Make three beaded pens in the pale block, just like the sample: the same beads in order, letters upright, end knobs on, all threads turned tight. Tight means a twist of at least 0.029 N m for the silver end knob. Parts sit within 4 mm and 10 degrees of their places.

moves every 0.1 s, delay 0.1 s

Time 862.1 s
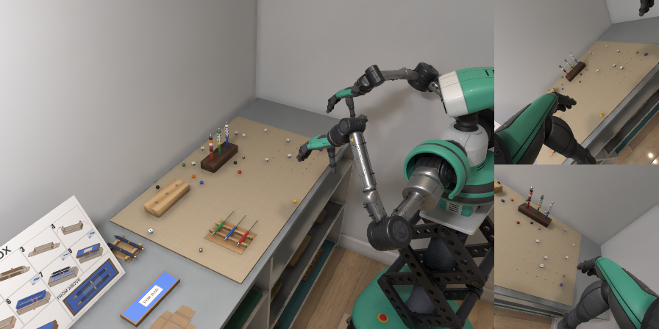C536 R595710628500600500426501568096t515488623i521606624m504606625r487607622l472604602e681683660 L560709544500600500574501432096t515512623i521394624m504394625r487393622l472396602e601717468

hold
Lm500502500
Li498500500m500519499r500511501l500502501
Li496500500m500544485r500542494l502524507
Li495500500m502556462r502564467l506554496
Lm502543456r503553448l507562468
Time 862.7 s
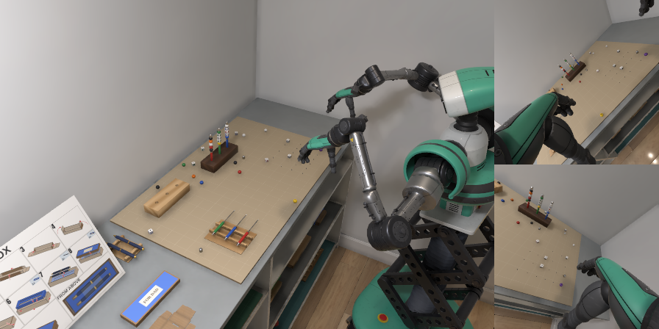C536 R595710628500600500426501568096t515488623i521606624m504606625r487607622l472604602e681683660 L560709544500600500574501432087t515512623i518395624m504426618r487421621l473409608e601717468

Li498500500m502519468r502525453l504539454
Lm501505486l501512464
Lm500501494l500500483
Lm500500495r500499497
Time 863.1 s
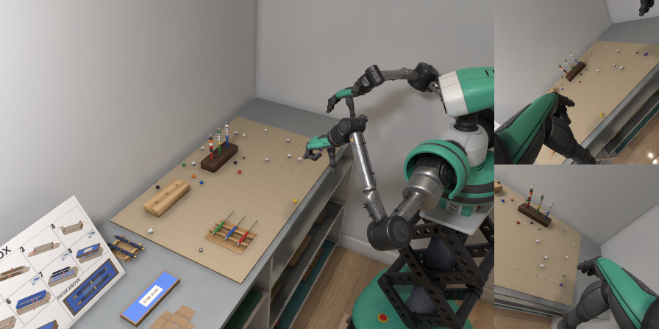C536 R595710628500600500426501568096t515488623i521606624m504606625r487607622l472604602e681683660 L560709544500600500574501432072t515512623i516395624m506457579r490460568l478461564e601717468

Rm500498500 Lr500500498
Ri498500500m500481499r500489501l500498501 Ll501500498
Ri496500500m500456485r500458494l502476507
Ri495500500m502444462r502436467l506446496
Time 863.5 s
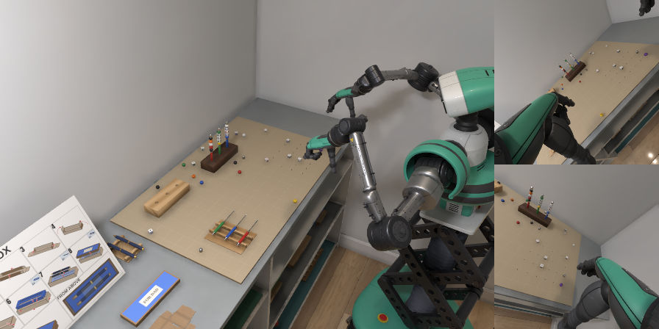C536 R595710628500600500426501568096t515488623i520606624m504595625r487600622l472603603e681683660 L560709544500600500574501432072t515512623i516395624m506456574r490460566l478461560e601717468

Rm502457456r503448447l507438468
Ri498500500m502481468r502476454l504461454
Rm501495486r501496475l502487462
Rm500499493r500500493l500501484
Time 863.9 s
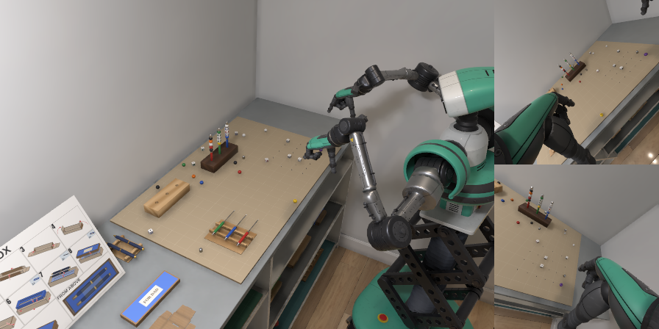C536 R595710628500600500426501568071t515488623i516604624m506544580r490540571l478538570e681683660 L560709544500600500574501432072t515512623i516395624m506456574r490460566l479461560e601717468

Rm500500495l501500495
Rr500500498 B501503501
Rl501500498 B504509504
B507518507
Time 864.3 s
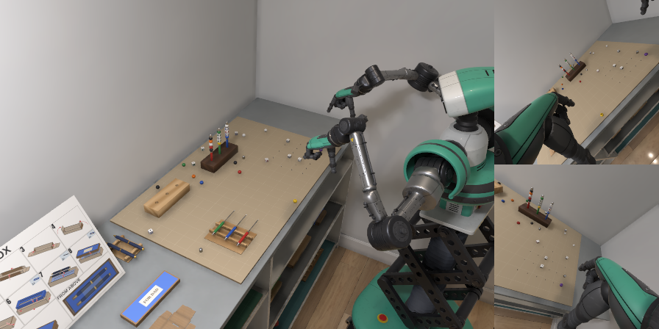C536 R594710627500600500426500568072t515488623i516605624m506544575r490540567l479539561e681683659 L560709543499600500574501433072t515512623i516395624m506456574r490460566l479461560e601717468

Rl500500499 B510528511
B513537514
B516544517
B519550520
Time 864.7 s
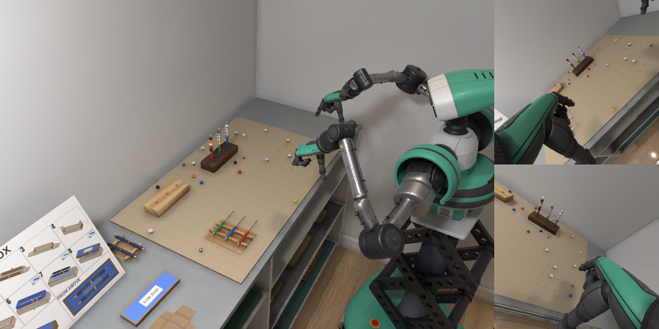C536 R579710617500600499424500565072t515488623i516605624m506544574r490540566l479539560e667683653 L548709532499600500576501435072t515512623i516395624m506456574r490460566l479461560e593717459

B520556522
B521560523
B523563525
B523564526
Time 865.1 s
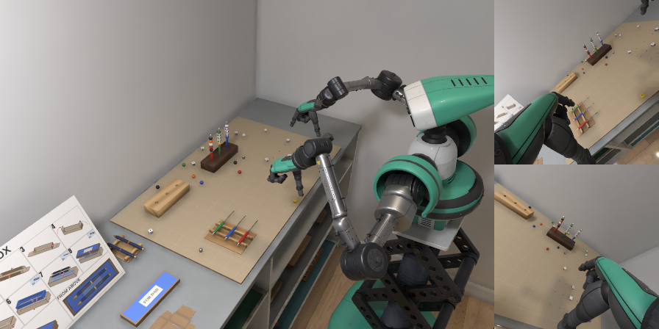C536 R552710597500600500420501560072t515488623i516605624m506544574r490540566l479539560e638683639 L526709509499600500581501441072t515512623i516395624m506456574r490460566l479461560e577717441

B523564525
B522562524
B521559523
B520554521
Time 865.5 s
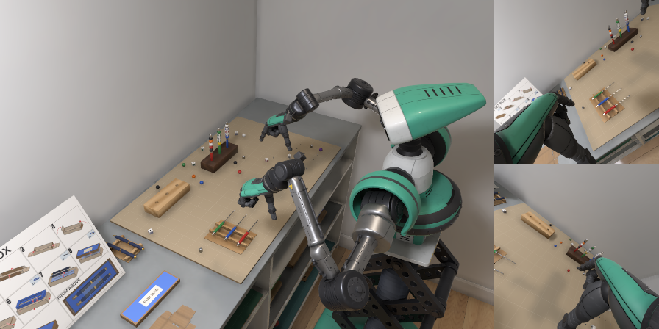C536 R526711574501600500416501554072t515488623i516605624m506544574r490540566l479539560e606683621 L506709486500600500584500446072t515512623i516395624m506456574r490460566l479461560e560717418

B518548519
B515541516
B512534513
L503498502 B509525510
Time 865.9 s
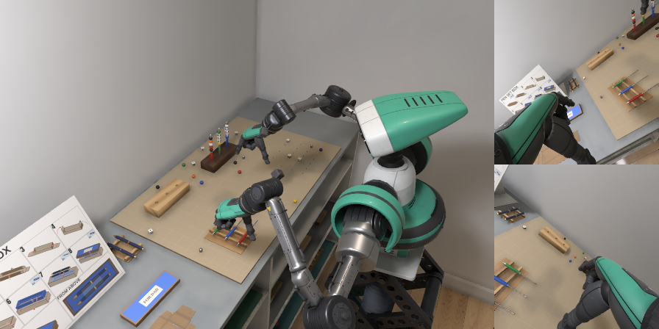C536 R503711552501600500413501549072t515488623i516605624m506544574r490540566l479539560e582683605 L489710462500600501588500452072t515512623i516395624m506456574r490460566l479461560e548717400

B506516506
hold
B501501501
B501500501
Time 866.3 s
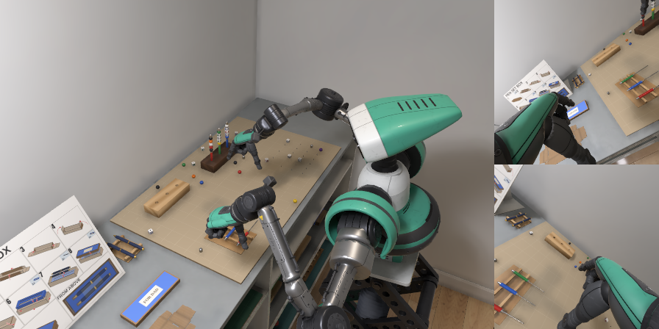C536 R497711546501600500412501547072t515488623i516605624m506544574r490540566l479539560e574683599 L485710456500600501588500453072t515512623i516395624m506456574r490460566l479461560e544717393

B501502501
B501503501
B501504501
B501505502
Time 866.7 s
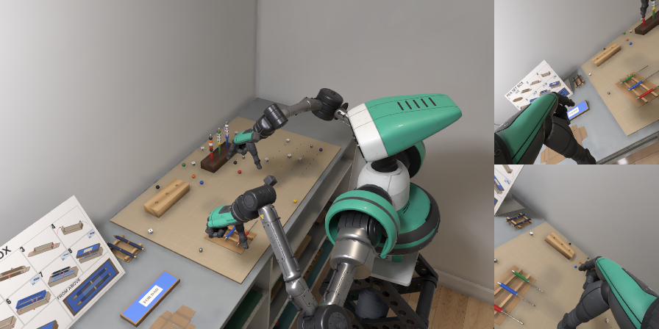C536 R497711545501600500412501547072t515488623i516605624m506544574r490540566l479539560e573683598 L485709455500600500588501453072t515512623i516395624m506456574r490460566l479461560e543717393

B502505502
B503505502
B503506503
B503508503
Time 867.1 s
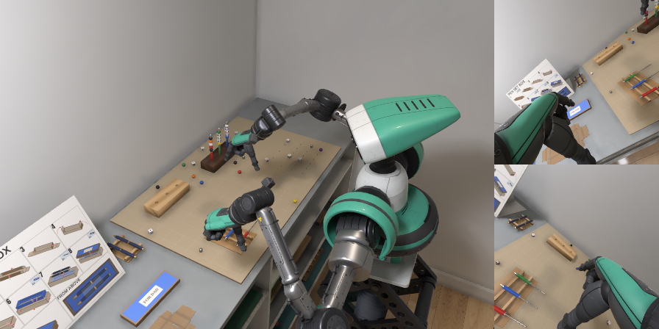C536 R495710543500600500411500546072t515488623i516605624m506544574r490540566l479539560e570683597 L483709453499600500589501454072t515512623i516395624m506456574r490460566l479461560e542717391

B503508503
B503509503
B503509504
B503509504
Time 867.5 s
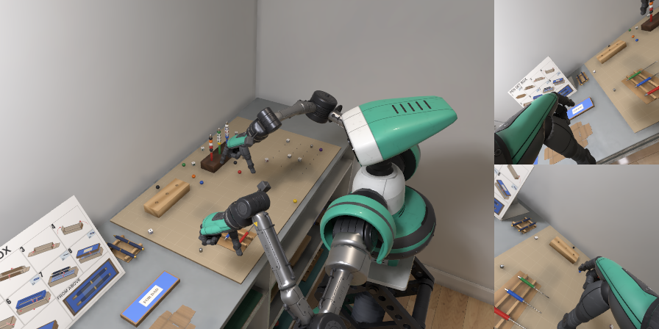C536 R491710539500600500411501545072t515488623i516605624m506544574r490540566l479539560e566683594 L481709449500600500589501455072t515512623i516395624m506456574r490460566l479461560e541717388

B504509504
B504510503
B504510504
B504510504
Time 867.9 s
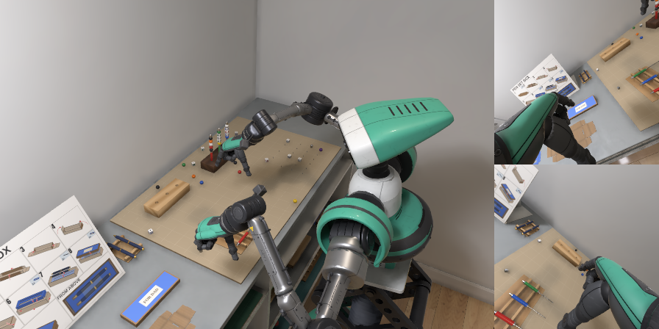C536 R487711535501600500410501544072t515488623i516605624m506544574r490540566l479539560e562683590 L478709445500600500590500456072t515512623i516395624m506456574r490460566l479461560e538717384

B504510504
B503510504
B503510504
R501499500 B504510504
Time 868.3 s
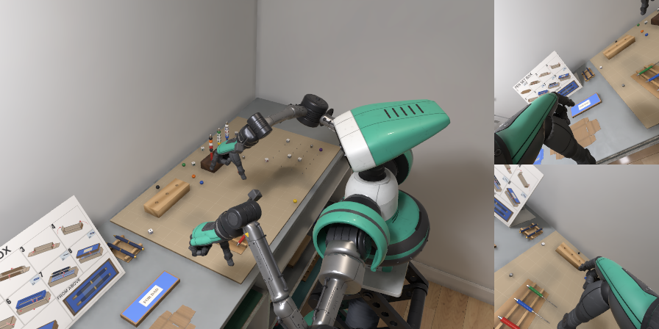C536 R484711530501600500410501543072t515488623i516605624m506544574r490540566l479539560e557683587 L475709440500600500590500457072t515512623i516395624m506456574r490460566l479461560e536717380

B504509503
B503509503
B503508503
B503508503
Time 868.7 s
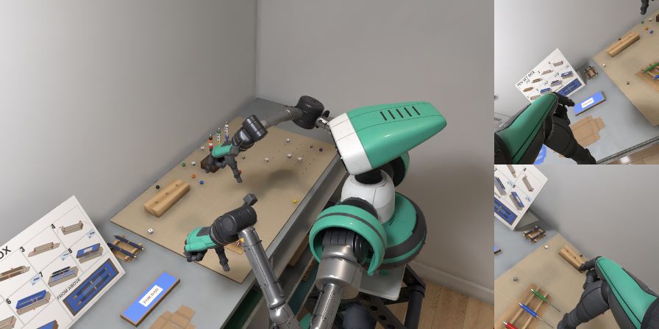C536 R480711526501600500409501542072t515488623i516605624m506544574r490540566l479539560e553683583 L472709436500600500591500458072t515512623i516395624m506456574r490460566l479461560e534717376

B503507503
B503507503
B502506503
B502505502
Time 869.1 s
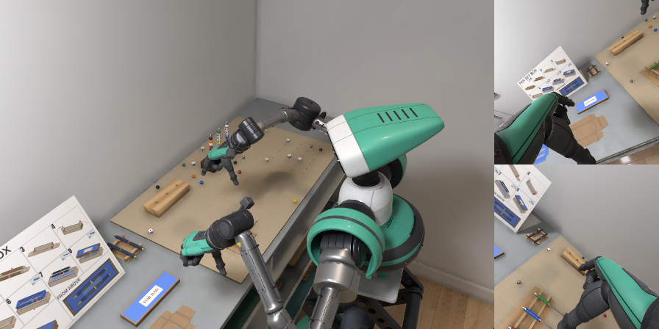C536 R477710523501600500409501542072t515488623i516605624m506544574r490540566l479539560e550683580 L471709432500600500591501459072t515512623i516395624m506456574r490460566l479461560e533717373

B502504502
B501504501
B501503501
hold
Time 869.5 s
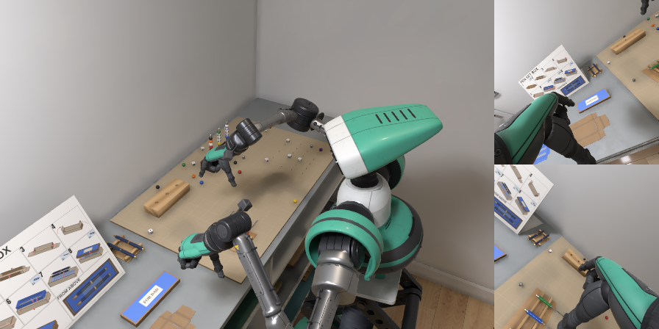C536 R476710521501600500409501541072t515488623i516605624m506544574r490540566l479539560e548683579 L469709430500600500591500459072t515512623i516395624m506456574r490460566l479461560e532717371

B500501501
hold
hold
hold
